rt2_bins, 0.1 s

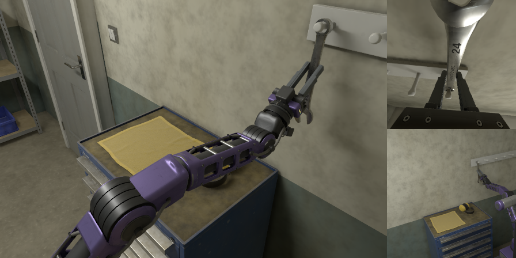R 823 -88 1403, 86 1 51, 0 100 -1, 24. Camera 108 -418 1698, 56 62 -55, 73 -68 -1

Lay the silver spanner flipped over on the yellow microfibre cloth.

0 126 128 129 128 128 128 255
